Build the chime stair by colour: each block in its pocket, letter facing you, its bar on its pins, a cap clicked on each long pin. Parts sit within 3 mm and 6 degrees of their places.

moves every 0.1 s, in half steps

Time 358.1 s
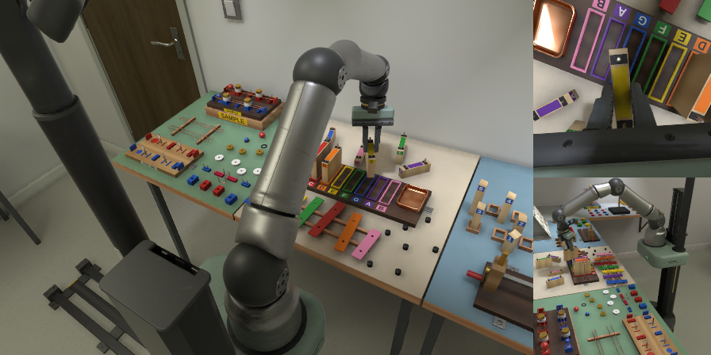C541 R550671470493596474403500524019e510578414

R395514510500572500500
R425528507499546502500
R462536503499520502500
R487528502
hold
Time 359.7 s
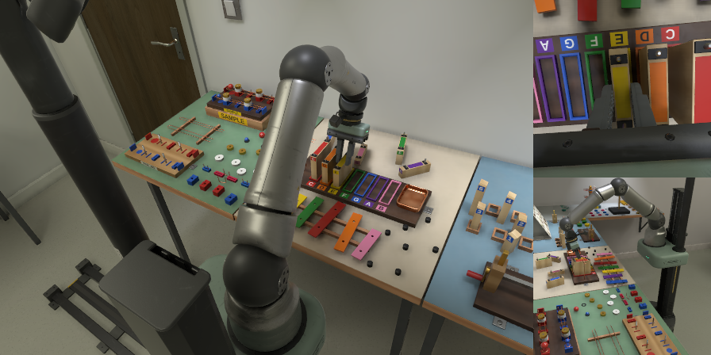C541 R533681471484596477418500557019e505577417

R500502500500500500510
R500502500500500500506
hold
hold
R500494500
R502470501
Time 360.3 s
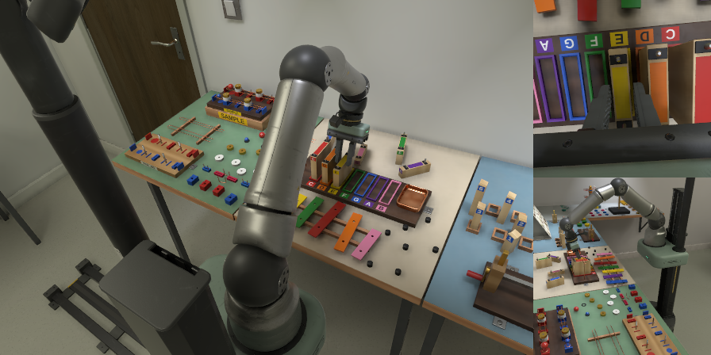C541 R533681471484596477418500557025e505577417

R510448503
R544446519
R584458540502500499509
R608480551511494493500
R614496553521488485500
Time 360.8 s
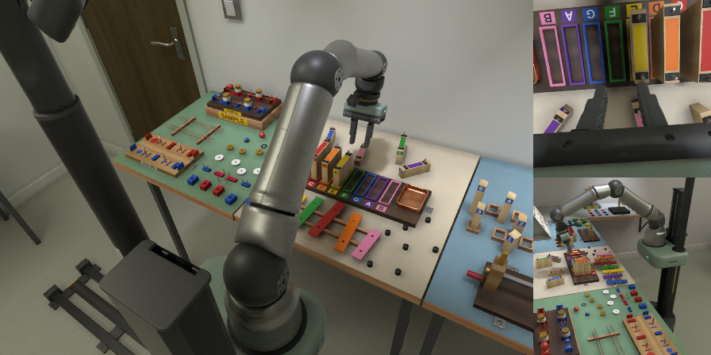C541 R549669478487597481417500556034e511582417

R616502553529484481500
R619504554533480481500
R617514556534480483500
R606528550532482484500
R573544534522488488500
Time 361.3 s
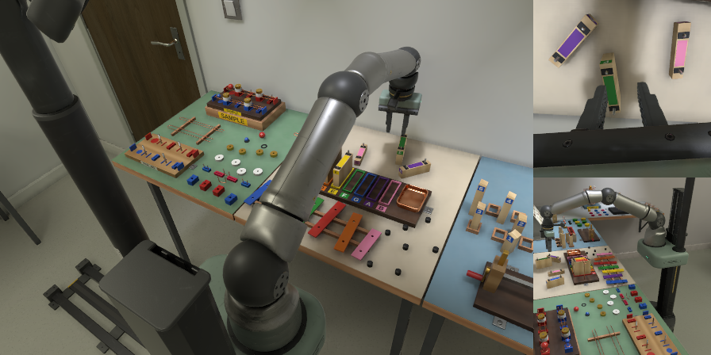C541 R580672493503600508409500541034e524595418

R537550517512494495500
R514536508505498497500
hold
hold
hold
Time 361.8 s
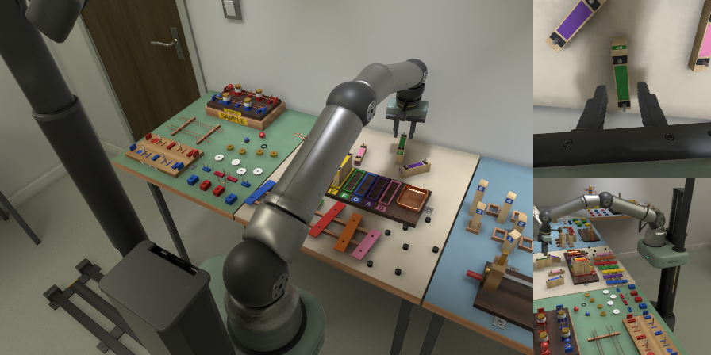C541 R585679495505599513408500539034e527599418

R500518500
R500536500
R502544501
R500536500500502500493
R500522500
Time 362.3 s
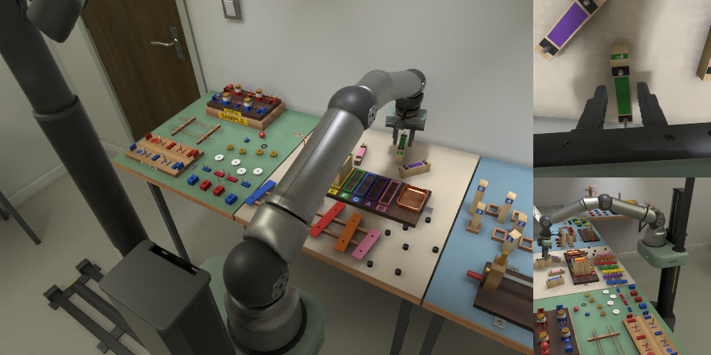C541 R585687495506599513408500539033e528603419

R500510500500500500479
hold
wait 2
R500498500
R497478497
R490456493500502500500
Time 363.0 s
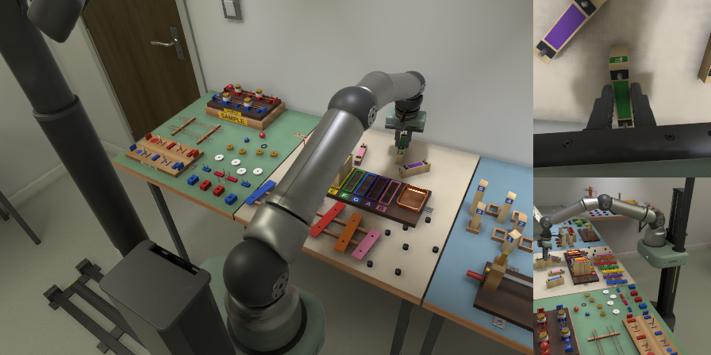C541 R585687495505599513408500539019e528602419

R462448474500506500500
R430456454500508500500
R411472440500512500500
R407490435498514501500e433406467
R403500434498514501500
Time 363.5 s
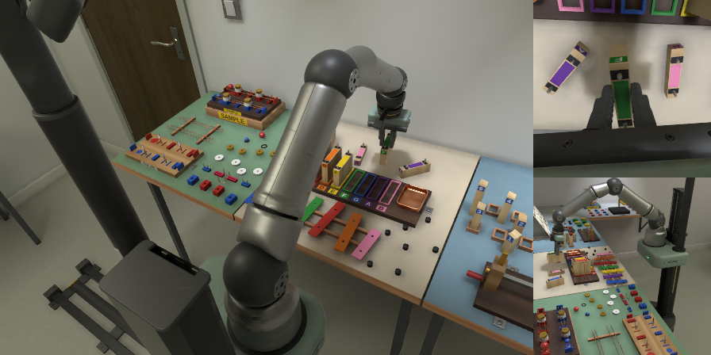C541 R566678482507599513412500548019e514577411

R403500434500514500500
R405500432500514500500
R411502436498512501500
R431512452498506501500
R459522471
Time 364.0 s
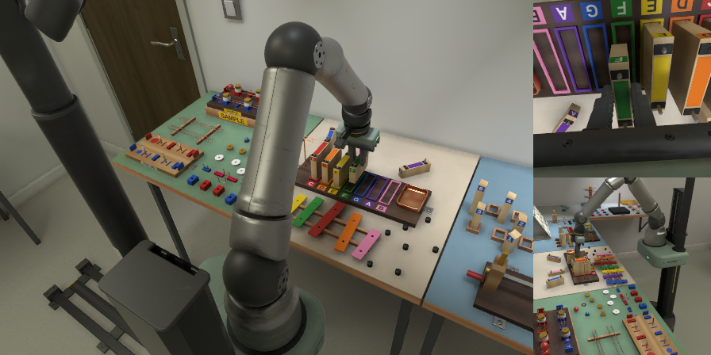C541 R542678466508599512418500557019e499561402

R481516486499502502500
hold
hold
hold
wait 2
R500504500
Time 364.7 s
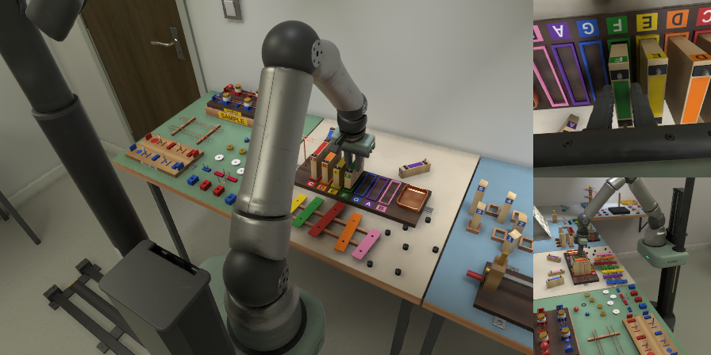C541 R540680464508599512418500558019e499561402

R500510500501500498500
R500512500
R500510500
R500510500
R500508500
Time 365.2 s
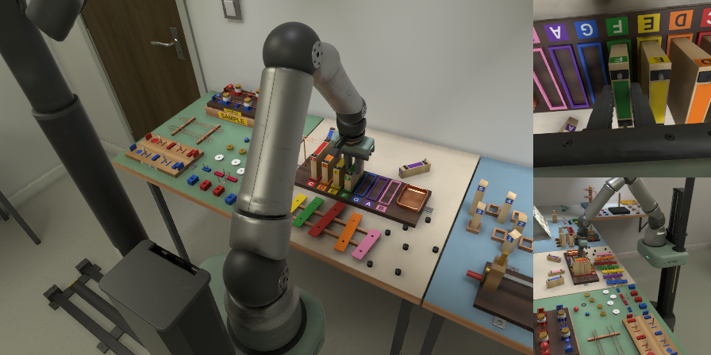C541 R540683464508599512418500558019e499562403

R500504500
hold
hold
R500502500500500500510
R500502500500500500506
hold
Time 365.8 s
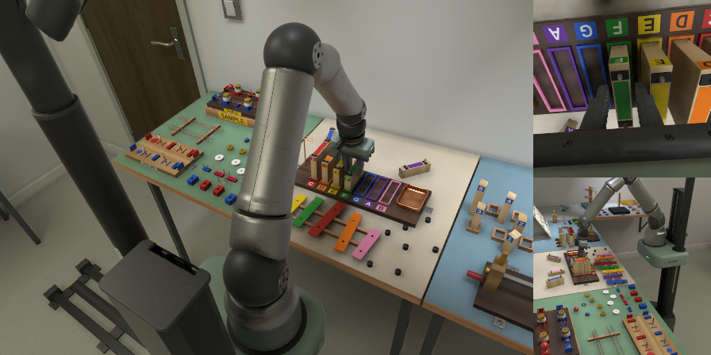C541 R540684464508599511418500558025e499562404

hold
R500484500
R500460500
R499434510501518502500
R496414528505548506500
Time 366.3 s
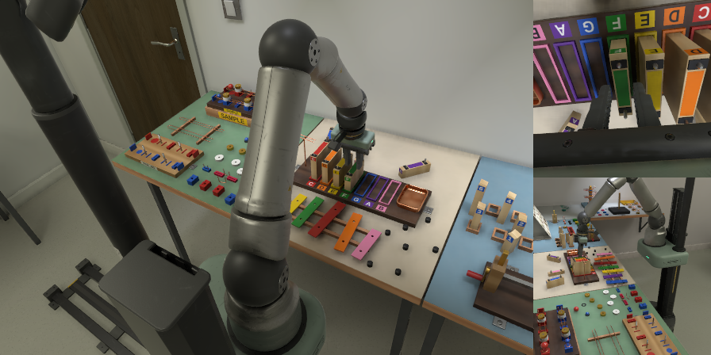C541 R540676465508599512422499562025e497559400

R493416544505572510500
R490434555507586512500
R491458566507594512509
R489472572509596513500
R488482576509596513500
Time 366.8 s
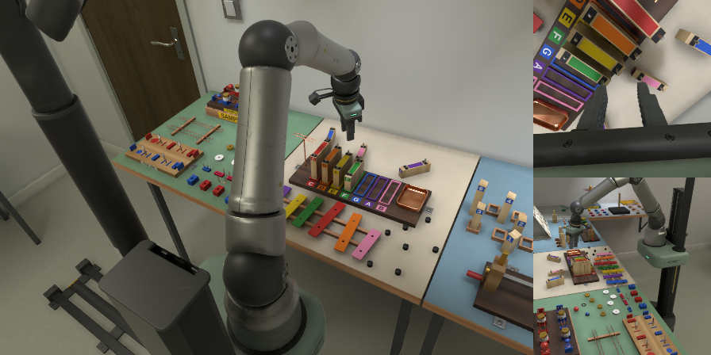C541 R537659481507599512491489599034e488561406

R490488576507596512500
R489496578507596512500
R489502578509598513500
R487510578509598513500
R487516578507596512500
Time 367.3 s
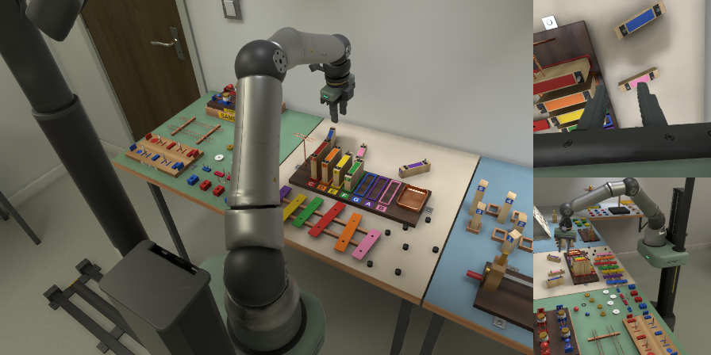C541 R534659502506599512575487565034e484576422

R488524574507596512500
R490536568507596512500
R492554560507594512500
R493576552507588512500
R495582538505568510500
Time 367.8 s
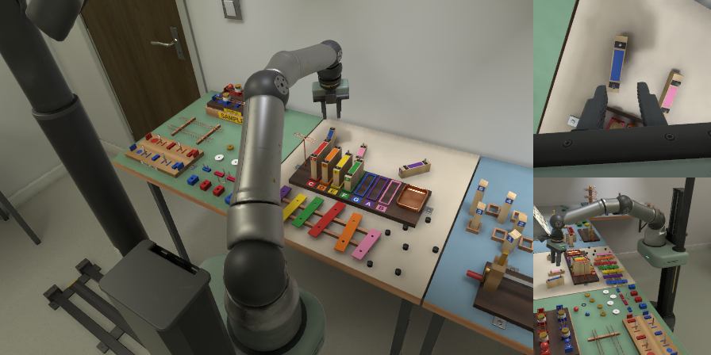C541 R531671520505599512598497482034e484598435

R498572520503536505500
R500548506502514501500
R500520500502504501500
hold
hold
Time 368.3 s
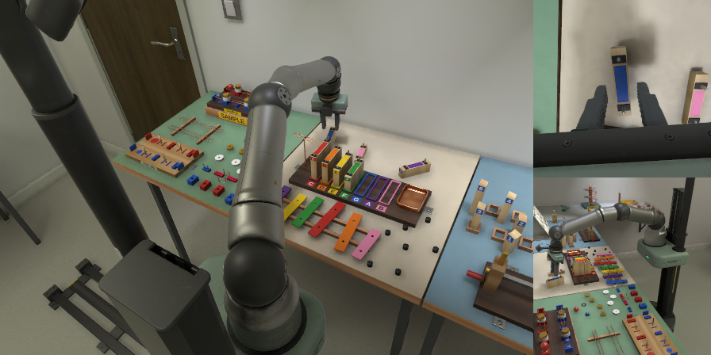C541 R531682522505599513594500465034e485605438

hold
hold
R498500501
hold
hold
hold
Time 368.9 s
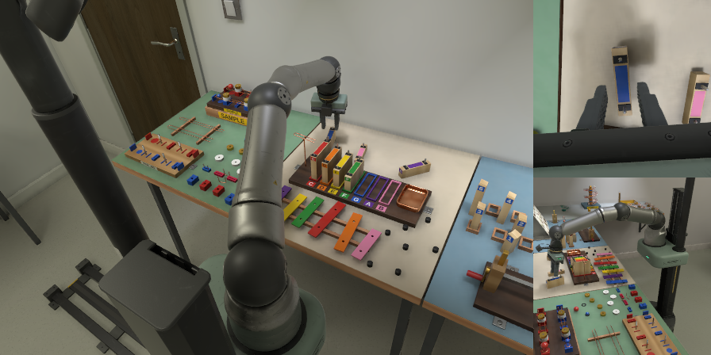C541 R531682523505599513594500465034e485605438

R500516500
R500534500
R500542500
R500536500500500500493
R500524500
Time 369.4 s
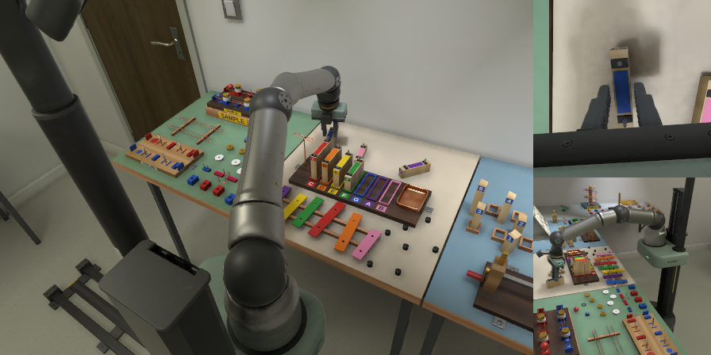C541 R531691523505599513594500465027e485608439

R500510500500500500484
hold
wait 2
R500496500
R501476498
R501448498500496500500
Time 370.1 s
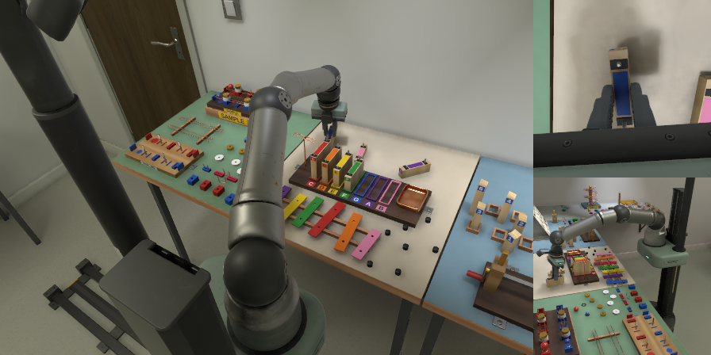C541 R531688522505599513594500466019e485608439

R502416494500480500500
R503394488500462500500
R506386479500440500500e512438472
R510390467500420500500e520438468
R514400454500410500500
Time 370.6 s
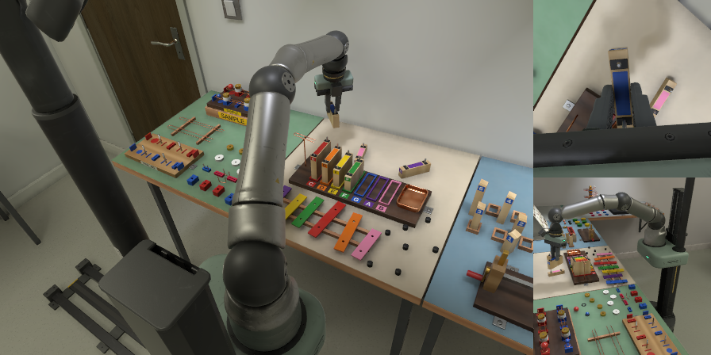C541 R532659517498599514598500518019e488592432

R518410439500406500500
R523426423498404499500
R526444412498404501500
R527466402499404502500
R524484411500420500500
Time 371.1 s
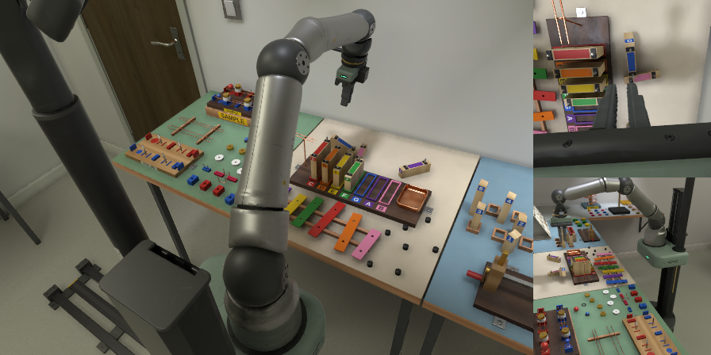C541 R539644494488599507547499588011e495574417

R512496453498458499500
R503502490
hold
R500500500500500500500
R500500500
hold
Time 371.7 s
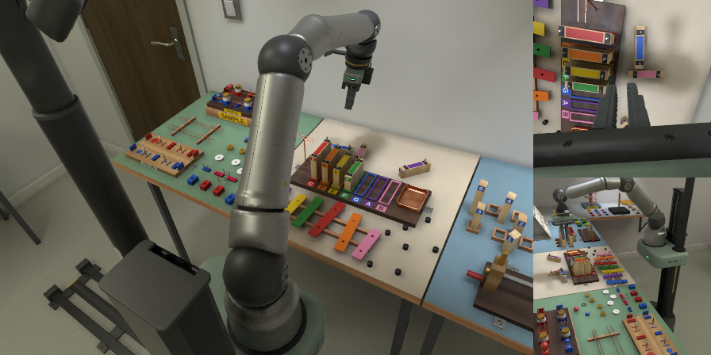C541 R540643490487599505537500593011e495571414

R499500504500500500523
R494506521
R487518538500502500500
R484548547500504500500
R484576547500506500500
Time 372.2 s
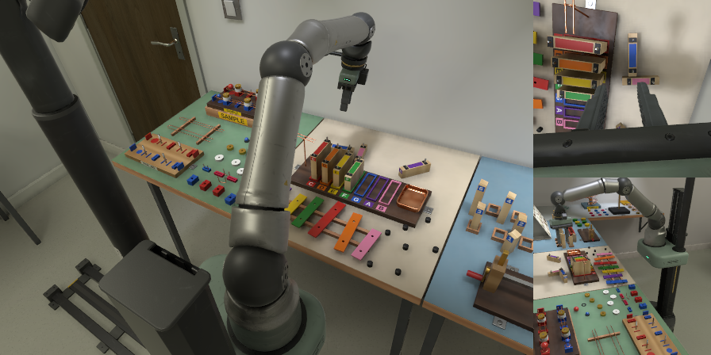C541 R538648497487599505538500592034e496576419

R487596536500506500500
R491602522500506500500
R497604512502508501500
R500598506502506501500
R499576502
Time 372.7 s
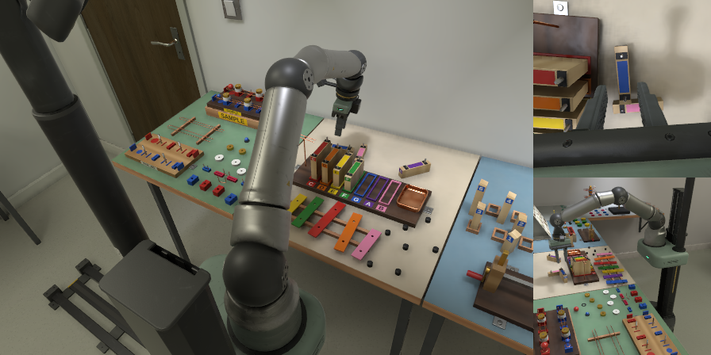C541 R536676503487599506544500590034e497588427

R499552502500502500500
R500526500
hold
hold
hold
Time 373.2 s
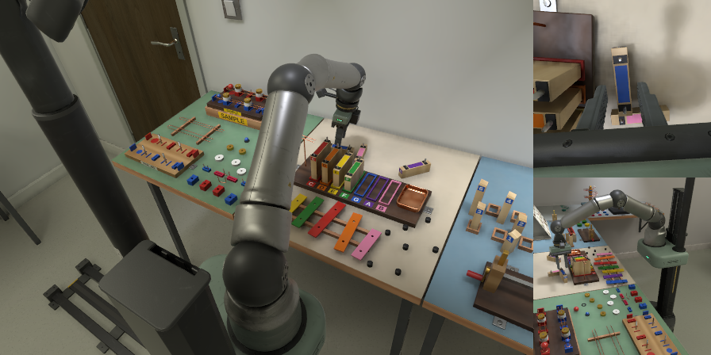C541 R536683503487599506545500589034e498591429

R500516500
R500532500
R499540502
R499534502500500500493
R500522500
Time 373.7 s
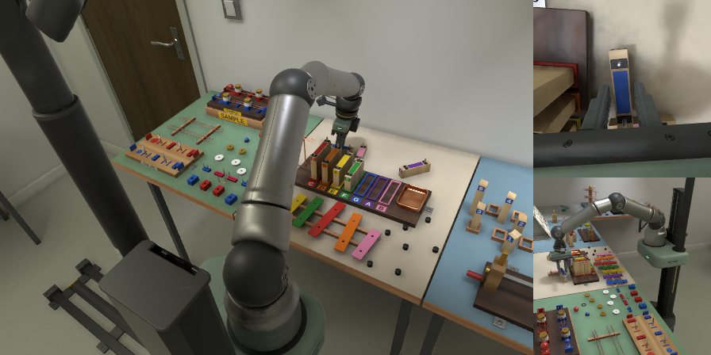C541 R536691503487599506545501590027e498595431

R500508500500500500484
R500500500
R500500500
hold
R500496500
R500474500
R501444498
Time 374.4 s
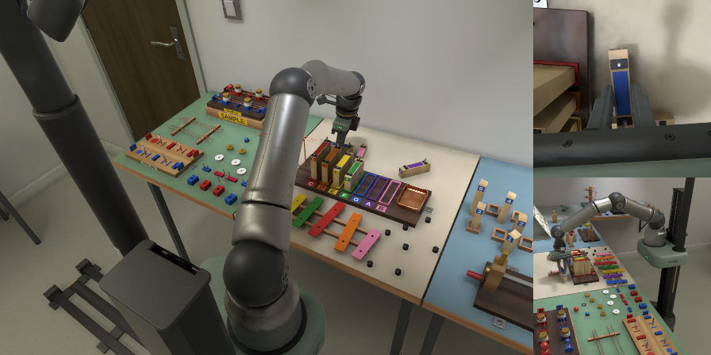C541 R536687503487599506545500589019e498594430

R503412490
R506390481500494500500
R511384462500472500500
R517396444500448500500
R525418422500426500500
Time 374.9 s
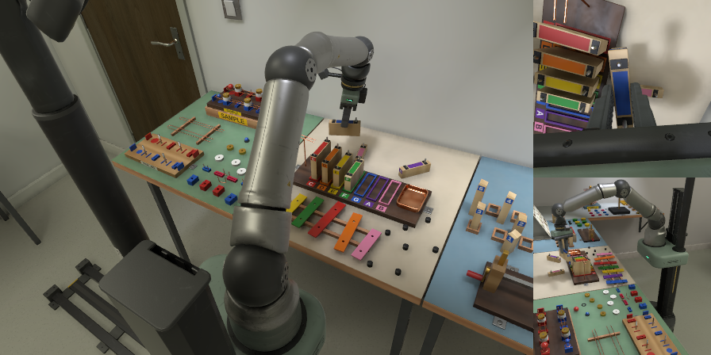C541 R539659493486599503518499598019e498578420

R531440403500410500500
R533468389498404499500e511446443
R534498387498402499500e509454448
R530540400498404499500
R526576420498412499500
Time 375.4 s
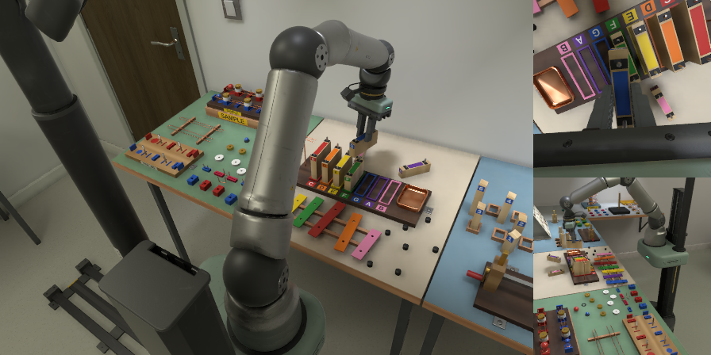C541 R547659465490599491434500575019e501565406

R514602452498438499500
R506612479500466500500
R502596494500484500500
R501570498
R500536500
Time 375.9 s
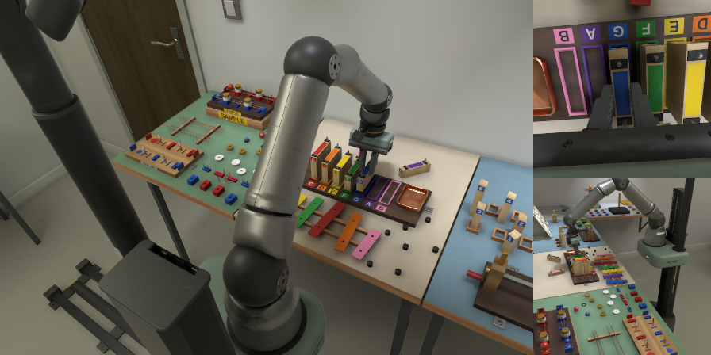C541 R549683460492599488418500557019e507571410

R500510500
hold
hold
R500504500
R500508500
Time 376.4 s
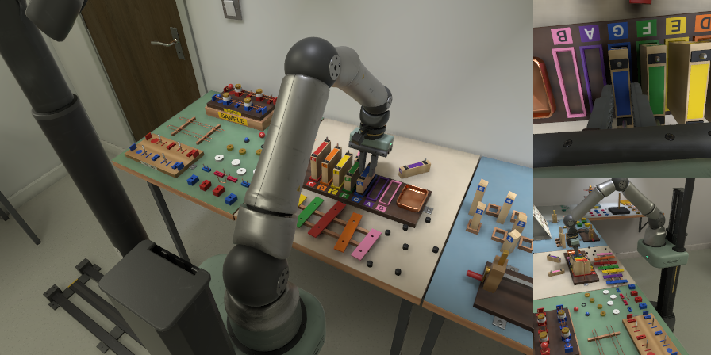C541 R549684460492599489418500557019e508572410

R500510500
R500510500
R500510500
R500508500
R500504500
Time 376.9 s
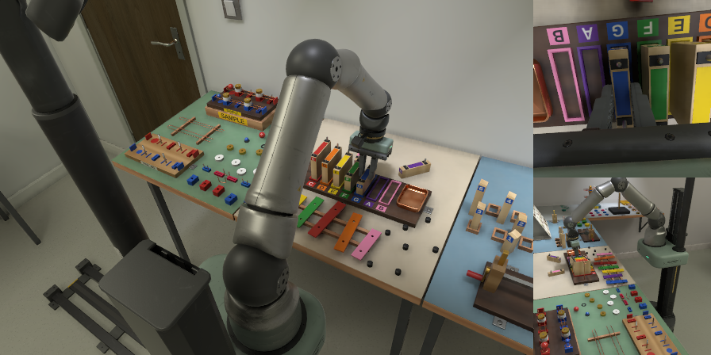C541 R549687460492599489418500557019e508573411

hold
hold
R500502500500500500510
R500502500500500500506
hold
hold
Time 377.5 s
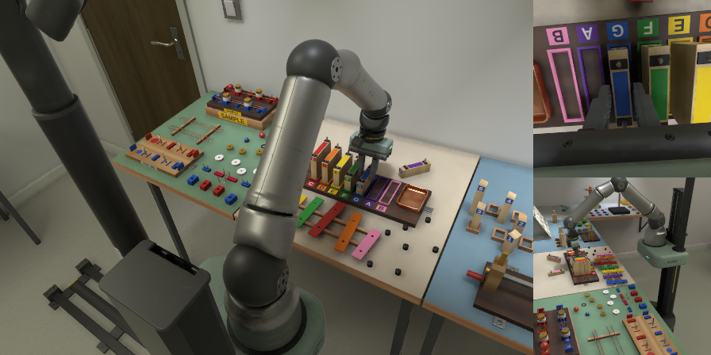C541 R549687460492599488418500557025e508573412

R500484500
R502456501
R527444508500504500500
R570452523501508498500
R606470536504524495509
